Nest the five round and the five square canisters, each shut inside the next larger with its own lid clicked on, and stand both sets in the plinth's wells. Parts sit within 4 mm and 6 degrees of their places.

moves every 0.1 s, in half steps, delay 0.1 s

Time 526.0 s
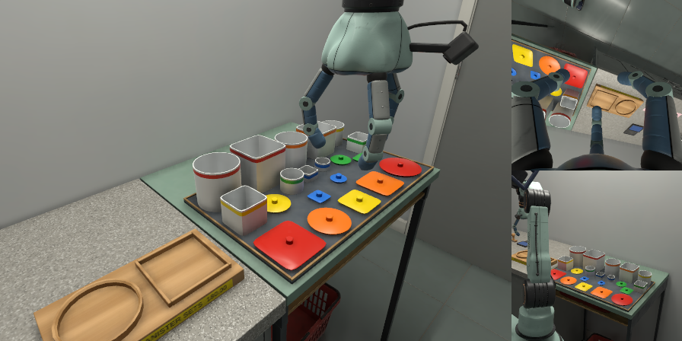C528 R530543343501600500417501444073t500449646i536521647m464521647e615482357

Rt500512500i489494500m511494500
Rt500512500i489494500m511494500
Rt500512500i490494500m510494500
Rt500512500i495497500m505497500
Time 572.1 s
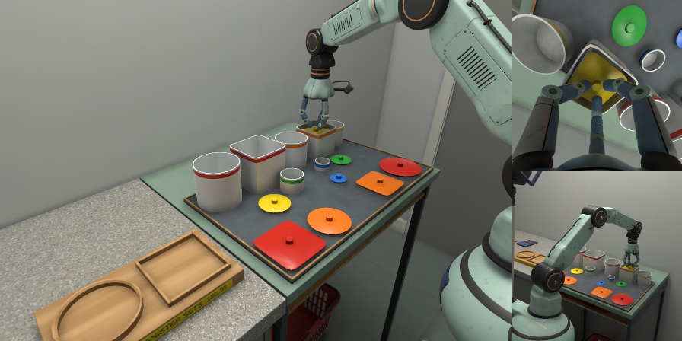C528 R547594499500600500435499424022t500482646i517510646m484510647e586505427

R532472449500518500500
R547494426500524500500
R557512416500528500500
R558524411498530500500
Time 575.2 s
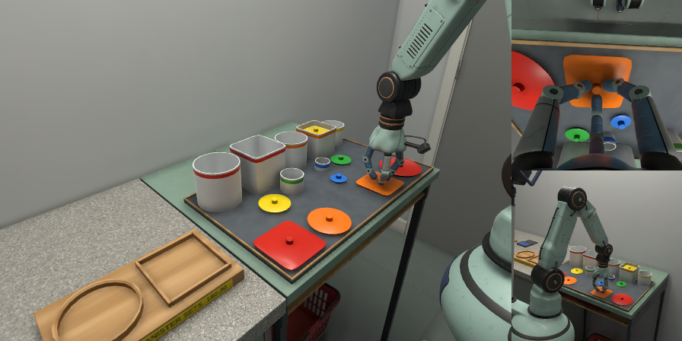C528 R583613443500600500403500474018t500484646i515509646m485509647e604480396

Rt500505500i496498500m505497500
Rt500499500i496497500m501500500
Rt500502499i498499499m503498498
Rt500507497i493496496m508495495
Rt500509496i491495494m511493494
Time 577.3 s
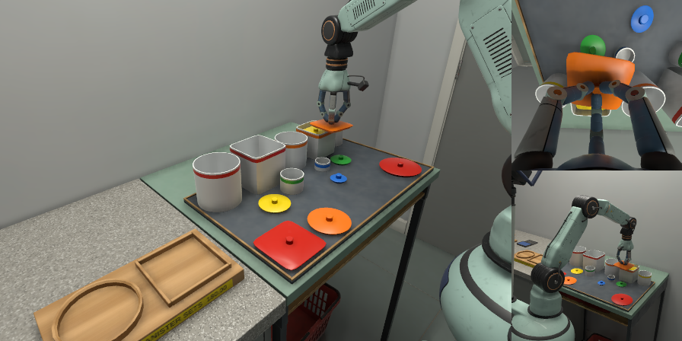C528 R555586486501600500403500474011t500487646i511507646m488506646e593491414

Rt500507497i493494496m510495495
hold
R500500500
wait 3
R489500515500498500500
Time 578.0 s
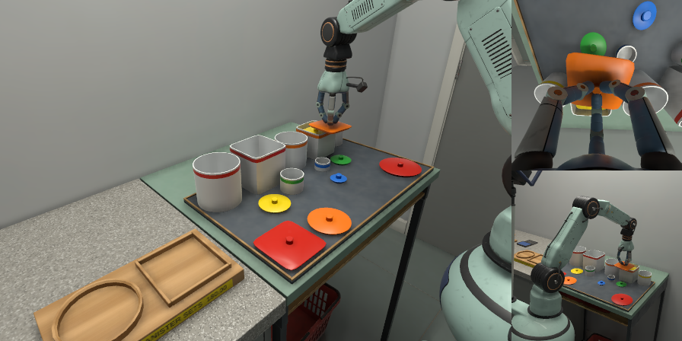C528 R555587487500600500403500474011t500487647i512507646m488507647e593492415

R479502532501494498500
R469506547503492495500
R464510554505490495500
R474516544t500508496i492494495m510494494
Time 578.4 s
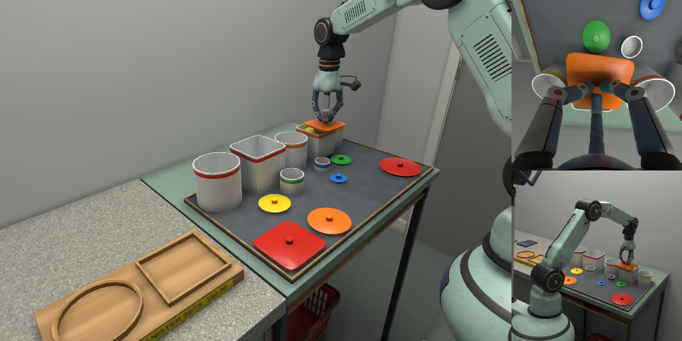C528 R551587493502600501404502471011t500487647i512507646m488507647e590497420

R485520524502496500500t500509495i490493494m512493493
R494518510t500508496i492494495m510494494
R499516502i493495496m510495495
R500520500
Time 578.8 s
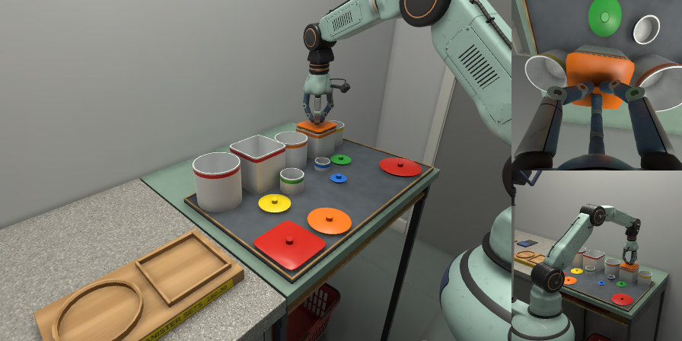C528 R547591500503600502406504467011t500487646i512507646m488507646e586503425

R500522500
R500520500i492494496m510494495
R500520500t500509496i491493495m511493494
Rt500510495i489493494m512492493
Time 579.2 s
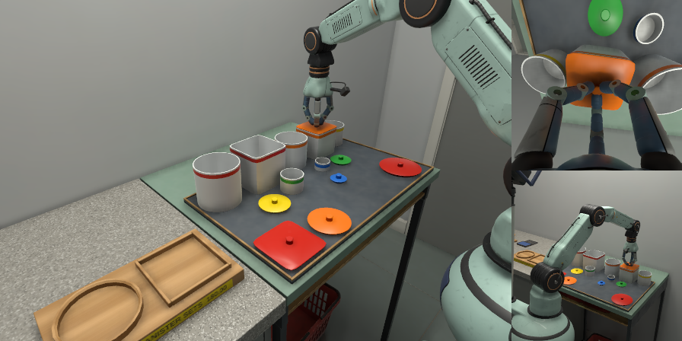C528 R547593500503600503406504467010t500487646i512507645m489507646e586504426

Ri488493493m513492492
Rm513492493
Ri488493494
R500514502t500512494i486492492m516491491
R500504502t500516491i480489488m521488487
R500494500t500517491i480488487m521487486
R500484500i479488487m522487486
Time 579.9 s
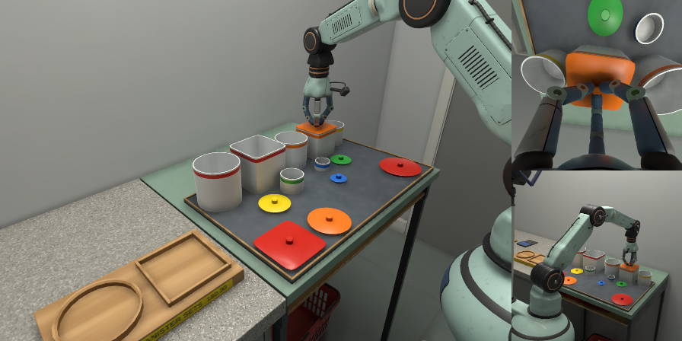C528 R547593500503600503406504467010t500487646i511507645m489507646e586504426

R500472500t500515492i482490489m519489488
R502454500t500516491i481488487m521488486
R502434500t500517490i480487486m522488484
R497410497
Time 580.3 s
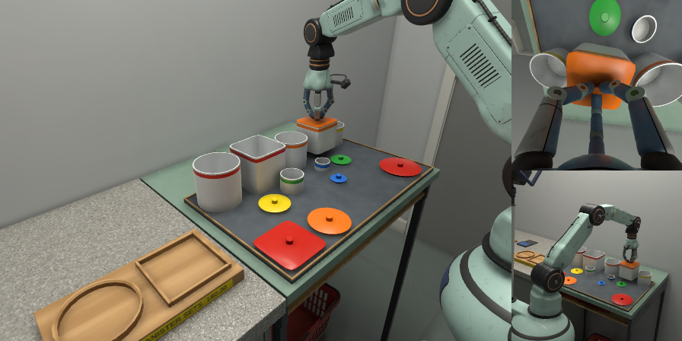C528 R547586500503600503406504467010t500487646i511507645m489506646e587502424

R494398491m522488485
R483402480
R469420467
R453440452
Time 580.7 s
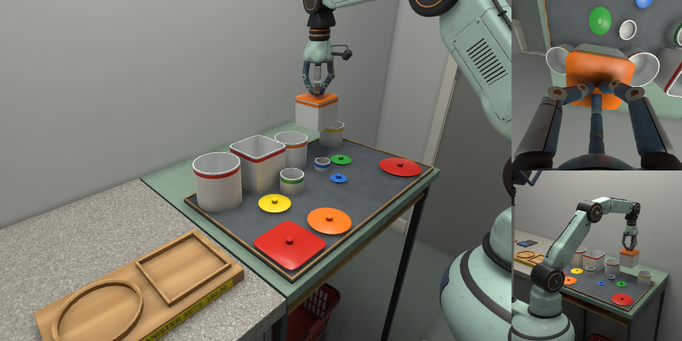C528 R543563496503600503406504467010t500487646i511507645m489506646e587498419

R441460438
R431482429
R423496423
R422506421
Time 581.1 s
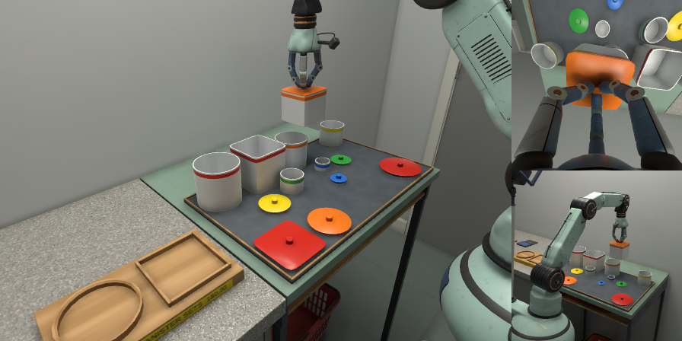C528 R528558480504600503406504467010t500487646i511507645m489506646e583495412

R422508421
R428506425
R433506430
R452504450
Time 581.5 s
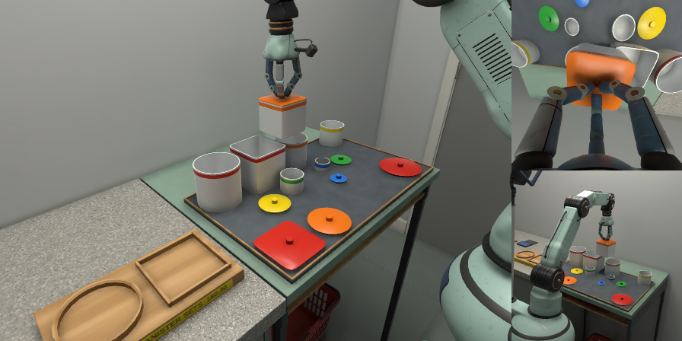C528 R514560466504600503406505467010t500487646i511507645m489506646e578494407

R469502467
R485500483
R495500495
hold
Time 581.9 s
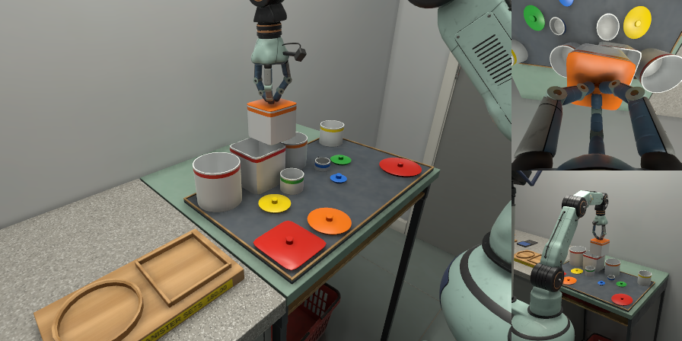C528 R508561459504600503406504467010t500487646i511507645m489506646e575495404

R500498500
hold
hold
hold
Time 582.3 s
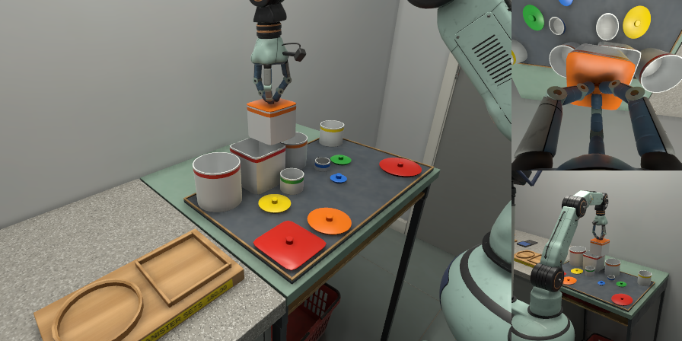C528 R508561459503600503406504467010t500487646i511507645m489506646e575495404

hold
hold
hold
hold
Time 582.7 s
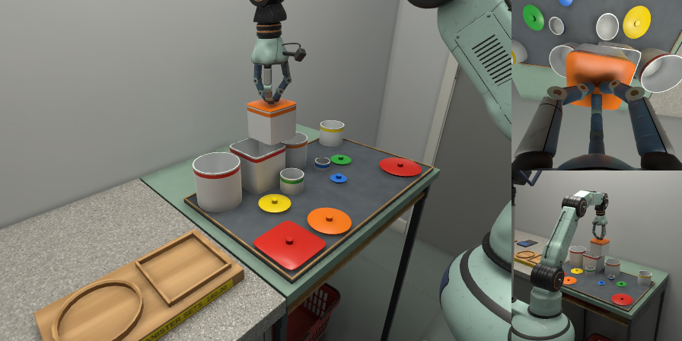C528 R508561459503600503406504467010t500487646i511507645m489506646e575495404

hold
R485498489500498502500
R470500481499496502500
R458504473499494502500
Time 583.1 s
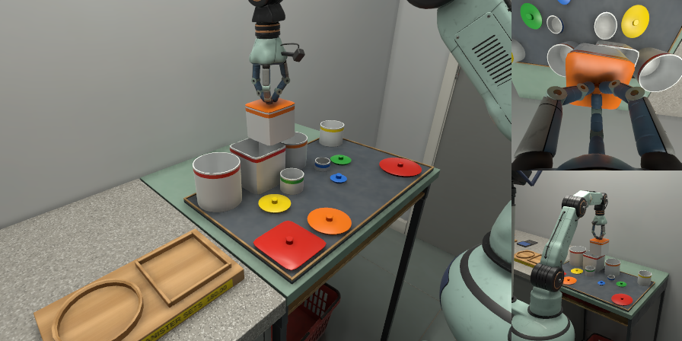C528 R505561457502600503406503466010t500487646i511507645m489506646e574495404

R456512472499494502500
R470530481
R488546493
R498562500
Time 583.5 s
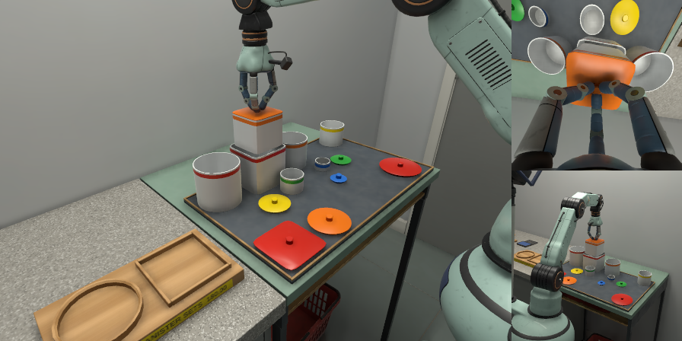C528 R499566453502600502407502463010t500487646i511507645m489506646e571498403

R500570500
R500574500
R500574500
R500562500t500517491i480486486m523488485
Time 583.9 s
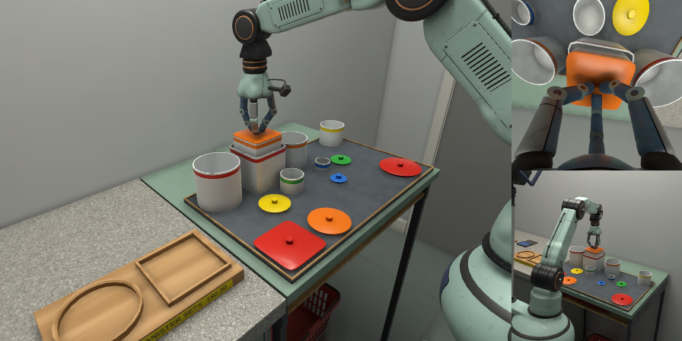C528 R499581453502600502407502463010t500487646i511507645m489506646e569499404

R500548500
R500530500
R502518500
R502508500
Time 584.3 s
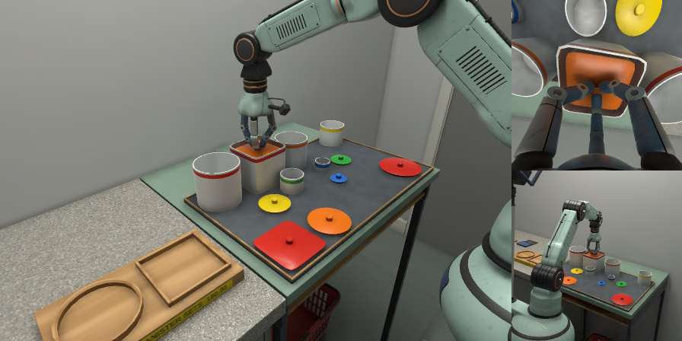C528 R499591453502600502407502463010t500487646i511506645m489506646e567502406

R500502500
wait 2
R500500500t500509496i489493494m512494494
Rt500501500i499500500m501500500
Rt500498500i502501500m498501500
Rt500496500i503502500m497502500
Rt500497499m498501499
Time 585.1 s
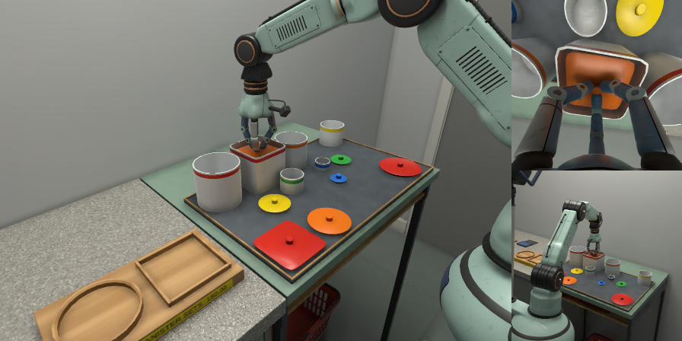C528 R499592453501600502407502463014t500485647i513507646m487507647e567502406

hold
Rt500499500m498501500
Rt500499500i501501500
Rt500499501
Ri501501500m499501500
Rt500499500
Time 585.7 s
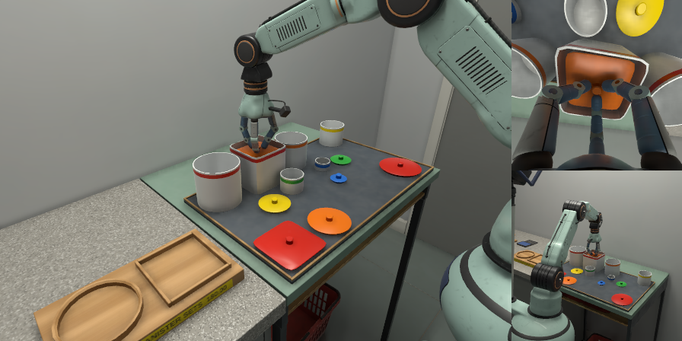C528 R499592453501600502407502463021t500481647i516509646m484509646e567502406

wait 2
R500488500
R500474498
R503460487
R507454471
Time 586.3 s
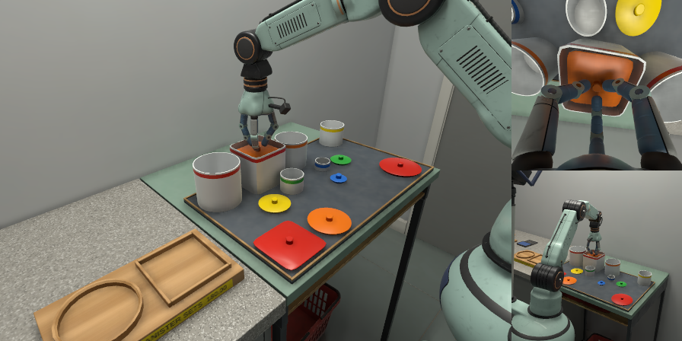C528 R499588453501600502407502463022t500481646i516509646m484509646e568500405

R514464443
R520484415
R522502400498500500500
R524514397
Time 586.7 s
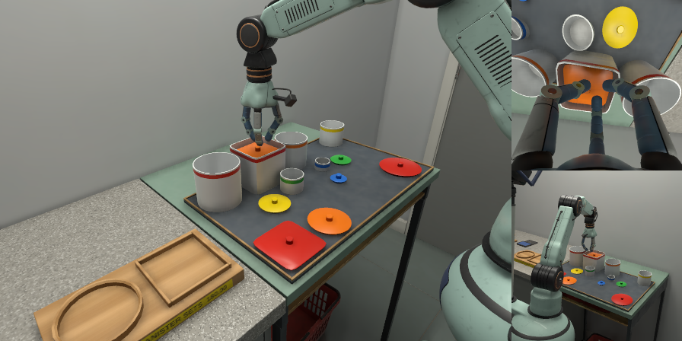C528 R502582441501600503407502463022t500481646i516509646m484509646e573493398

R524520399498500500500
R524522399
R524524397496500501500
R522524400
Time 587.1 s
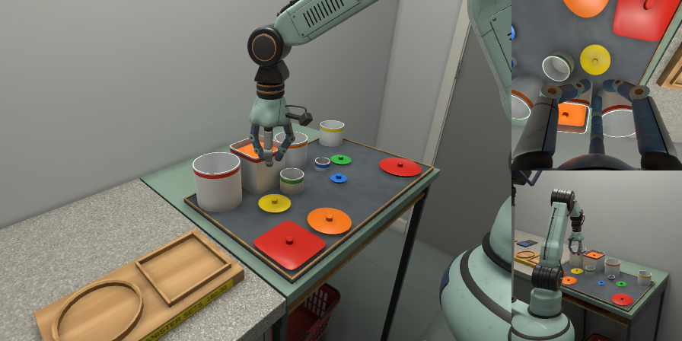C528 R507586419500600502407501463022t500481646i516509646m484510646e580486388

R522530400
R521540404
R518556417
R515566436496498501500
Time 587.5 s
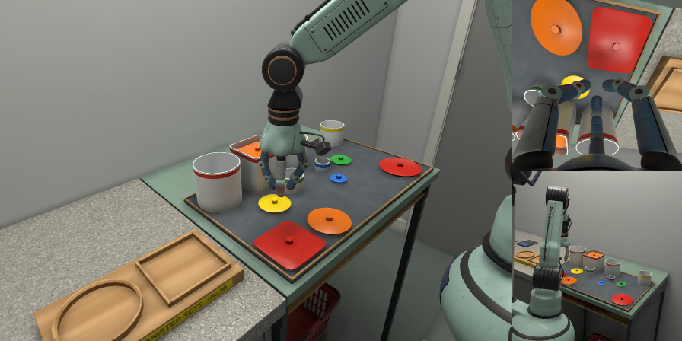C528 R513593397500600501407501463022t500481646i516509646m484510646e584482382

R509562461
R504546483498500500500
R503526495
R500508500
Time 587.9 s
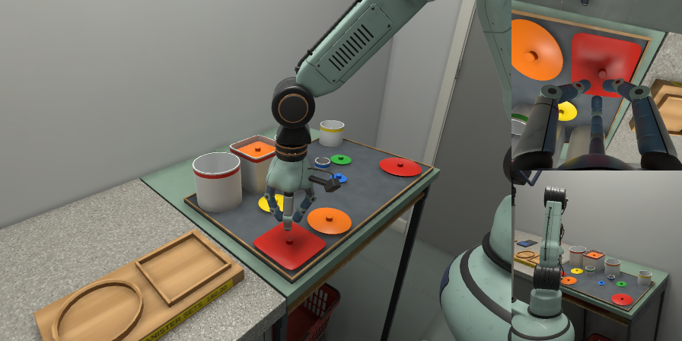C528 R515607387500600500407500463022t500481646i516509646m484510646e579485380

R500502500
hold
hold
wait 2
R501512487
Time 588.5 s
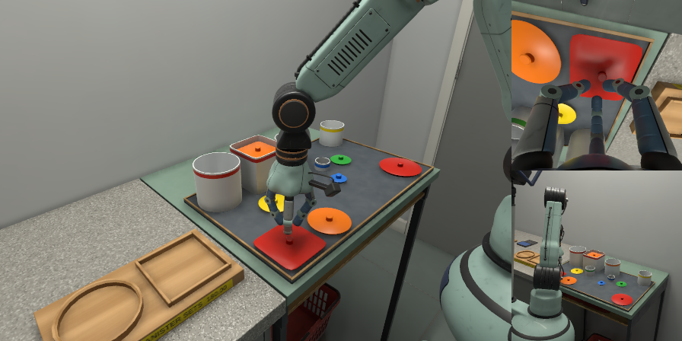C528 R515607387500600500407500463022t500481646i516509646m484510646e578485380

R502524475
R503530481
R502528493
R500516500
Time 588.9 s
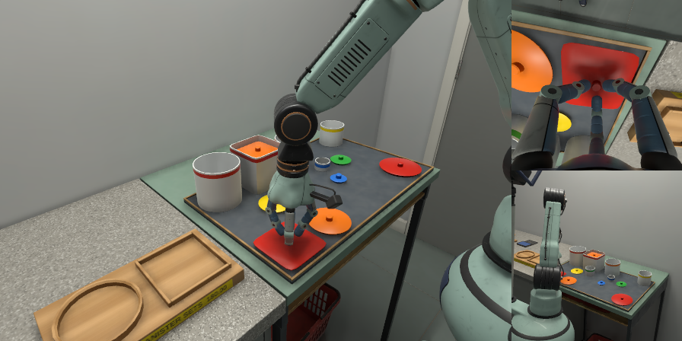C528 R516612383500600500407500463022t500481646i516509646m484510646e576486380

hold
R500500500
hold
Rt500504500i497498500m503498500
hold
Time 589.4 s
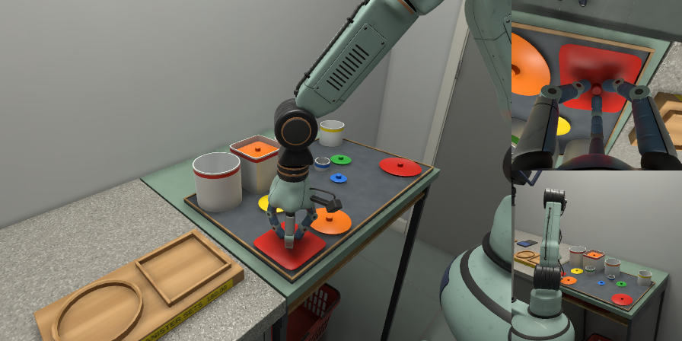C528 R516613383500600500407500463022t500481646i516509646m484510646e575487380

Rt500504500i497498500m503498500
Rt500504500i497498500m504498500
Rt500504500i497498500m504498500
Rt500499500i496498500m499500500
Rt500503498i496498498m504497497
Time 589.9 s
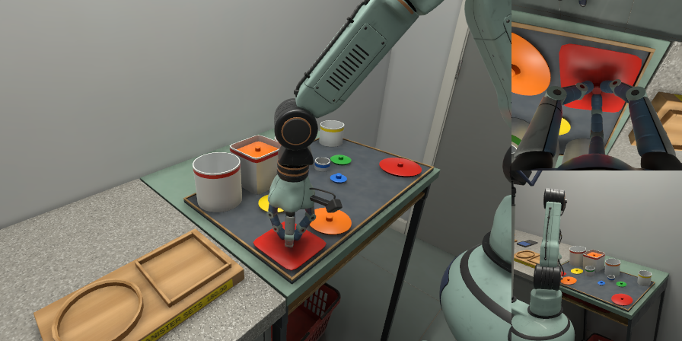C528 R516613383500600500407500463013t500486647i512507647m487508647e575487380

Rt500508496i491495494m510494494
R500498502
R501478504
R504456509i493495496
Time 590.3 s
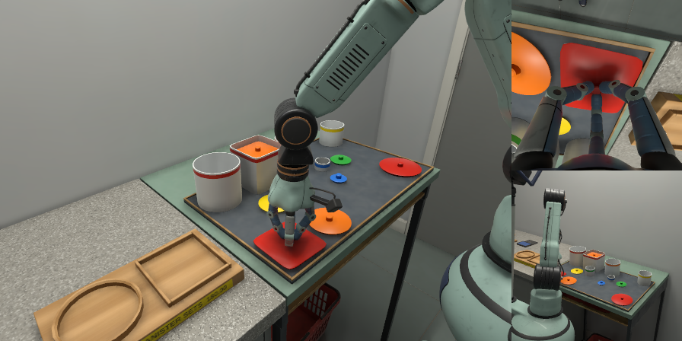C528 R516613384500600500407500463011t500487646i511507646m488507646e575487380

R511436528
R519424549
R522428571
R523442585t500508496i490494495m511494494
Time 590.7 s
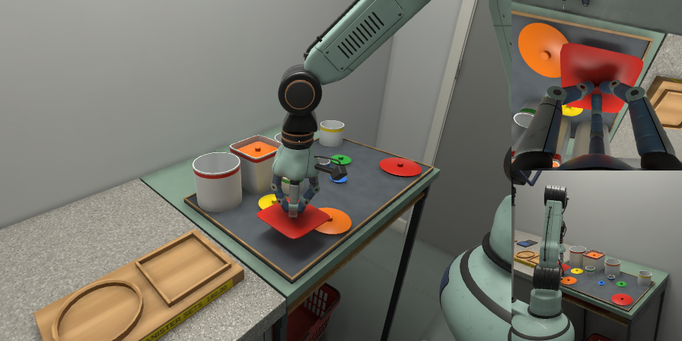C528 R518598391499600500407499463011t500487646i511507646m488507646e585482380

R518452597t500510495i489493494m512493493
R511460600501500498500m513492493
R501464603i489493493
R495464602
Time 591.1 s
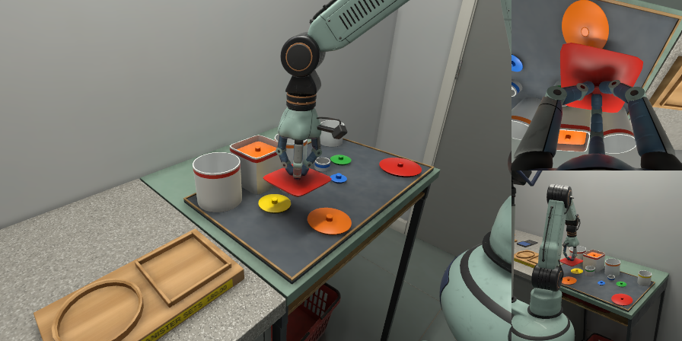C528 R521587416500600499407500463010t500487646i511506646m488507646e590480386

R486464600m512493493
R477468599
R471476596
R466486587
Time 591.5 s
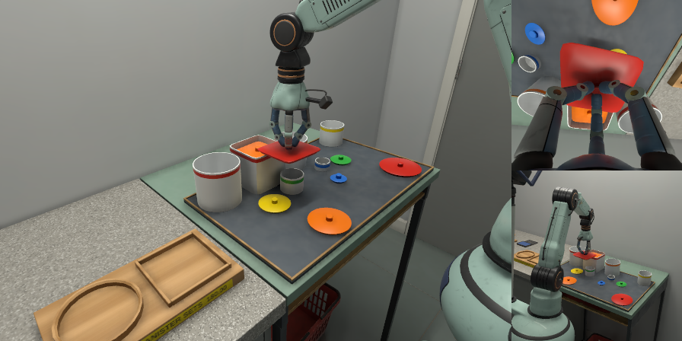C528 R517580437500600499407500463010t500487646i511506646m488507646e585485394

R472502563
R484516533
R491512515t500508496i491494495m510494494
R497504505t500507497i493495496m508495495
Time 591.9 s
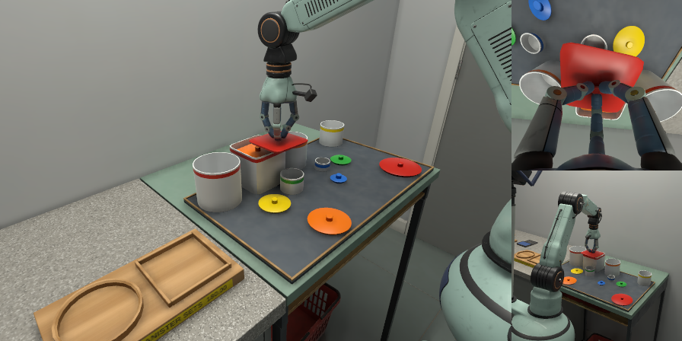C528 R512581446500600499407500463010t500487646i511506646m488507646e580490399

hold
hold
R500500500
hold
hold
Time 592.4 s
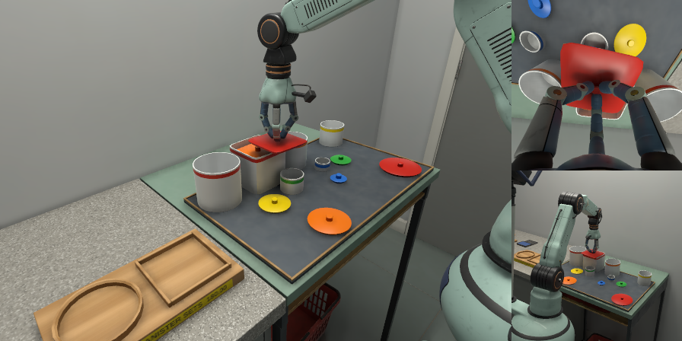C528 R512582447500600500407500463011t500486646i511506646m488507646e579490399

R485500508502498500500
R467502517
R448506523504496499500
R441510529504494501500
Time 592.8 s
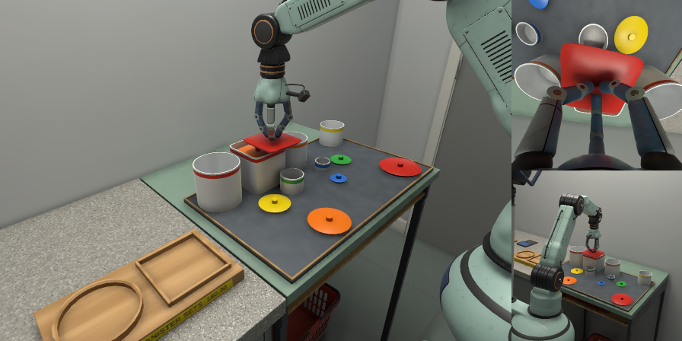C528 R507582449500600501408501462011t500486646i511506646m488507646e577492401

R454516522504496501500
R474522513t500508496i492495495m510494495
R491520504t500507497i493495496m508495496
R498518500
